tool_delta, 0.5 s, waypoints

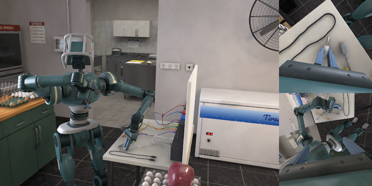R -256 360 1317, 18 62 76, -18 78 -60, 110. L -72 755 1502, -31 94 -12, -40 -1 92, 14. Base. Camera 771, 1 24 97, 100 -2 0

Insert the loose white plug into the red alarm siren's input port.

R500500500 L471520399514500460487
